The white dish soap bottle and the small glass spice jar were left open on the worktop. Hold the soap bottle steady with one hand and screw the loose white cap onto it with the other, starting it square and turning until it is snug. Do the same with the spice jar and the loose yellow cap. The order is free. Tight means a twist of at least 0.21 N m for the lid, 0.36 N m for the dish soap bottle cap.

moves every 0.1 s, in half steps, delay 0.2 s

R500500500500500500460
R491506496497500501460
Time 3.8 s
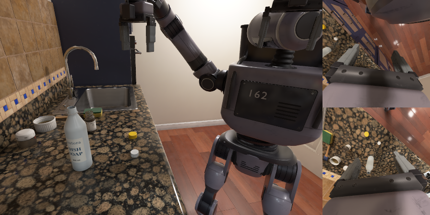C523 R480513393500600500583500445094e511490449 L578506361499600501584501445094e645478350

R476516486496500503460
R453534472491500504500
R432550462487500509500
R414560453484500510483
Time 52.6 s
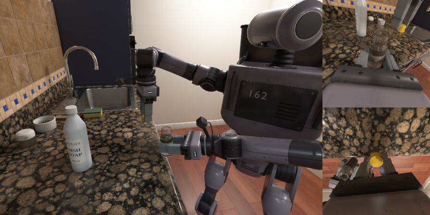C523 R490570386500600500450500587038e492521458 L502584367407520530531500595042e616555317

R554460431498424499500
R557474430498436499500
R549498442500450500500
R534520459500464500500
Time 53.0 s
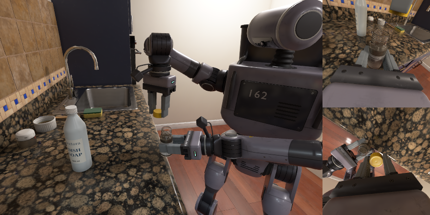C523 R502561371500600500411500546038e494511443 L502584367407520530531500595042e616555317

R515530478498480499500
R504528493
R500516500
R499506502
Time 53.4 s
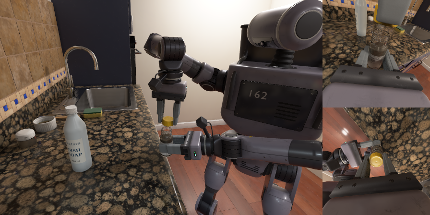C523 R506566365500600500404500529038e495511436 L502584367407520530531500595042e616555317

hold
hold
hold
R498504499
R496508500
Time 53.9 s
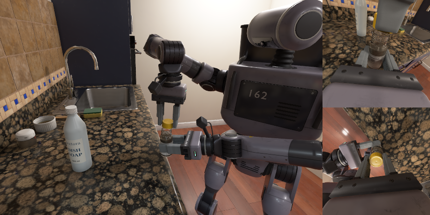C523 R506567365500600499405500530038e494511437 L502584367407520530531500595042e616555317

R496510500
R497510501
R500512500
R500512500
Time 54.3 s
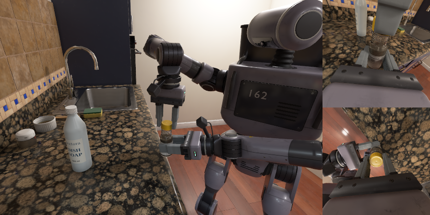C523 R505568365500600499405500530038e494512437 L502584367407520530531500595042e616555317

R500512500
R500512500
R500512500
R500512500
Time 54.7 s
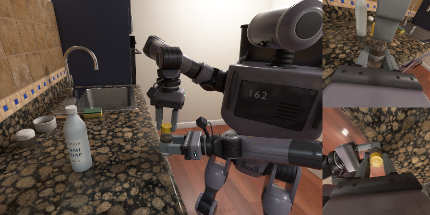C523 R505571365500600499405500530038e494513437 L502584367407520530531500595042e616555317

R500510500
R500508500
R500498500 L500498500
hold
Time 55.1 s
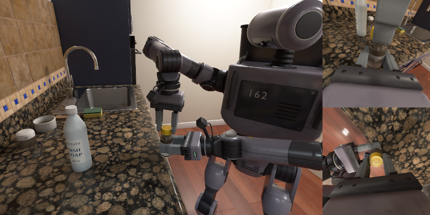C523 R505572365500600499405501530038e493513437 L502585367407520530531500595042e616556318

R500500500500500500500
hold
hold
hold
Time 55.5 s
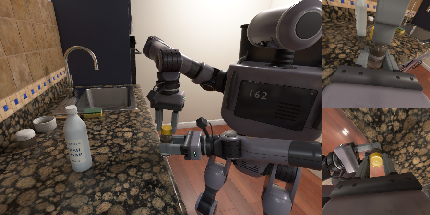C523 R505572365500600499405501530038e493513437 L502585367407520530531500595042e616556317

R500500500502512501500
R500502500502538501500
R500502500500564500500
R500502500500582500500
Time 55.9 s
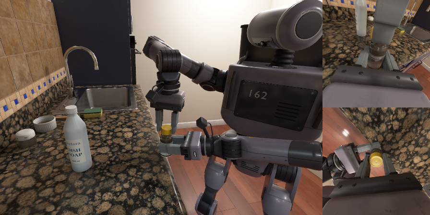C523 R505572365500600500409500541038e494512436 L502585367407520530531500595042e616556317

R501502503502592501500
R502502501502594501500
R502504501502594501500
R500502500500594500500
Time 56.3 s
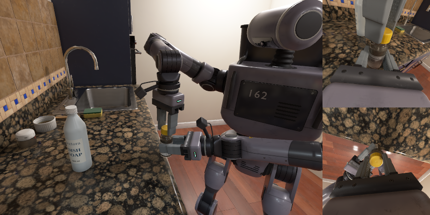C523 R505572365500600500451500587038e496509437 L502585367407519531531500595042e616556317

R500502500500594500500
R500502500502594501500
R501504498502594501500
R501504498500596500500
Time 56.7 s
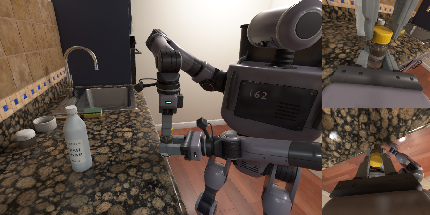C523 R505572365500600500518500598038e498505436 L502585367407519530531500595042e616557317

R500502500500596500500
R502502501500594500500
R501502498500594500500
R501504498502594501500
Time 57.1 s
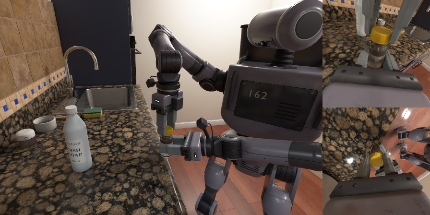C523 R505572365500600499577500564038e501501436 L502585366407519530531500595042e616556317

R501502498500594500500
R501502498500594500500
R501502498500594500500
R501504498500594500500
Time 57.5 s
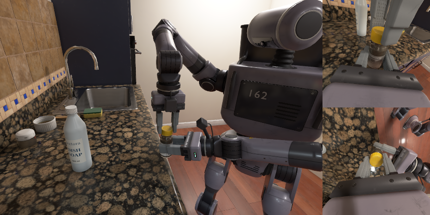C523 R505572365500600500600500500038e505496435 L502585366407520530531500595042e616556317

R501502498500594500500
R498502499502594501500
R499502497502594501500
R498502499500594500500
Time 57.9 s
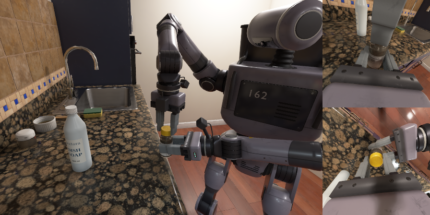C523 R505572365500600500577500437038e510492433 L502585366407520530531499595042e616556317

R498502499500594500500 L501500503
R500502500502592501500
R499502497502582501500
R499502497500566500500
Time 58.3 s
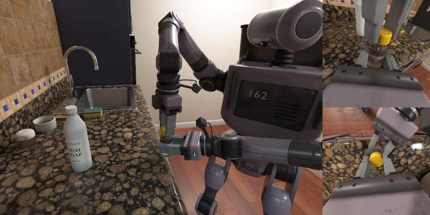C523 R505572365500600500520500402038e510491433 L502585367407520530531499595042e616556318

R498502499499550502500
R498502499499536502500
R498502499500522500500
hold
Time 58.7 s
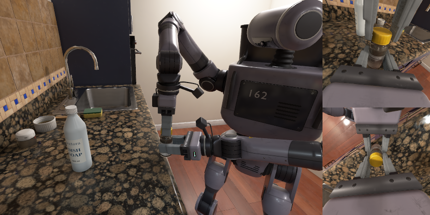C523 R505573366500600500482500402038e510491433 L502585367407520531532499595042e616556318

hold
Re493508501 L501498498499498502540
L501498498499498502540
L501500498497498501540
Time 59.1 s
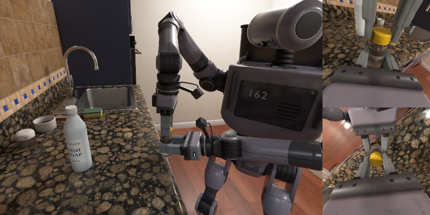C523 R505573365501600500478500402038e509492433 L502585367407520532532499595042e616556318

L501500498497498501540
L501502498500496500538
hold
hold
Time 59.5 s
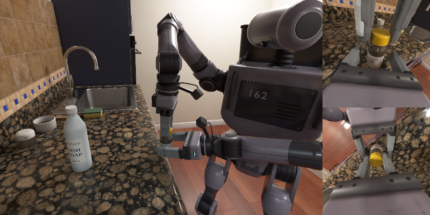C523 R505573365500600500477500403038e509492433 L502585367407520531531500595082e616556317

hold
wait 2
L503500499
R487500505e487510509 L513496495
R468500511e472524520 L529492490
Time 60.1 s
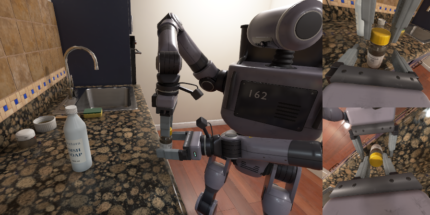C523 R505573365500600500478500403038e509492433 L502585367407520530531500595094e616556317

R440500522e455544536 L547490486
R419498533e448560550 L560486483499498502500
R406500549499500502500e456558556 L553486484
R404502559e473546558 L538490490
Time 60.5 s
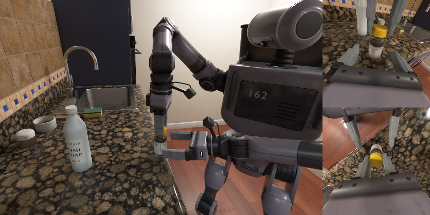C523 R496573369501600500478500403038e501501440 L510583364407520530530500595094e623553311

R404502564 L520494496
R404502566
R405502565 L500500500
R405502565
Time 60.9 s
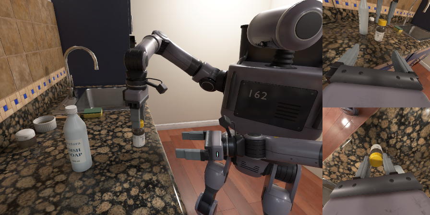C523 R476574382500600499478499403038e496510452 L517581363406519529530501596094e627552308

R405502565
R405502565
R404504566
R404504566
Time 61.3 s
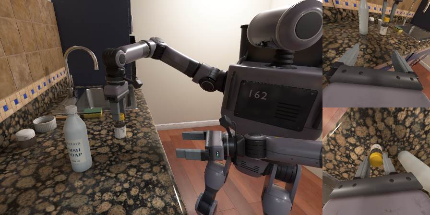C523 R456575396500600500478500403038e494516457 L517581363406519529530501595094e627552308

R405504565
R404504564
R411506558499500502500
R421508552
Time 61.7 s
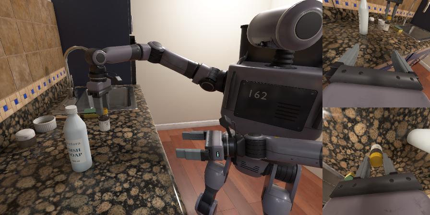C523 R436576411501600500477500403038e492520454 L517581363406519529530501595094e627552308

R443522534
R468538515
R487542505
R496534500
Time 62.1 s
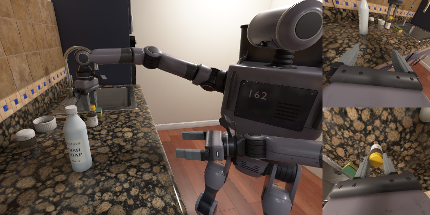C523 R422580421500600500477500403038e489526446 L517581363406519529530501595094e627552308

R501520498499500502500
hold
hold
hold
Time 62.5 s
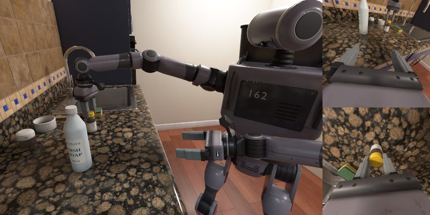C523 R421586421499600500478500403038e488527447 L517581363406519529530501595094e627552308

R500502500500500500537
hold
hold
hold
hold
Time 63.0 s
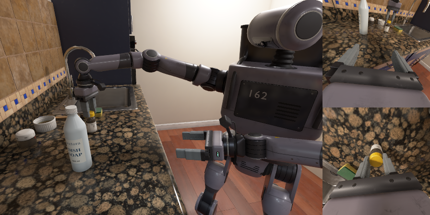C523 R421586421499600500478500403052e488527447 L517581363406519529530501595094e627552308

hold
R500492500
R500476500
R506454501
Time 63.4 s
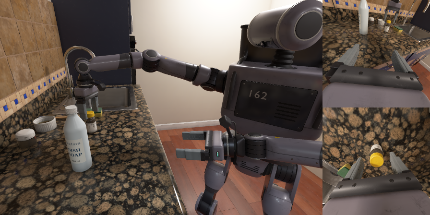C523 R421585421499600500478500403075e488527447 L517581363406519529530501595094e627552308

R525436504
R547434508
R568446511
R574464512503500499500
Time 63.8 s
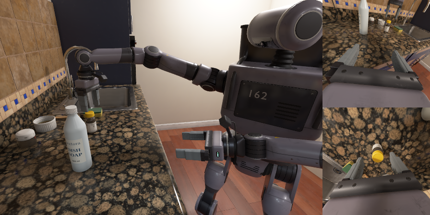C523 R426574422499600500478499403075e491521453 L517581363406519529530501595094e627552308

R556480508
R533490505
R514496503
hold
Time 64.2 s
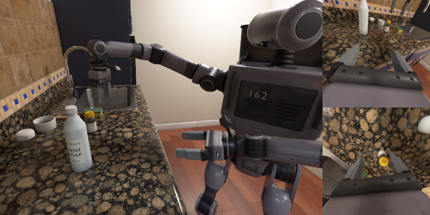C523 R437568423499600500477500403075e495522466 L517581363406519529530501595094e627552308

hold
hold
hold
hold
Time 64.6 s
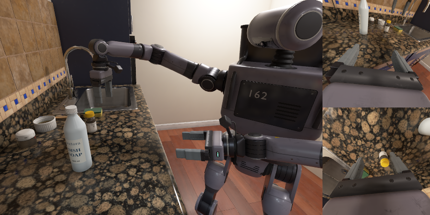C523 R438568423499600501477500403075e495522467 L517581363406519529530501595094e627552308

hold
hold
hold
hold
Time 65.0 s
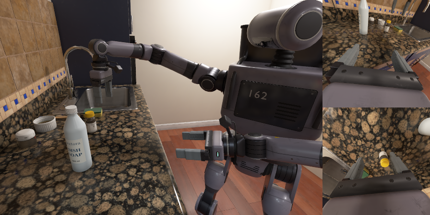C523 R438568423499600501477500403075e495522467 L517581363406519529530501595094e627552308

done
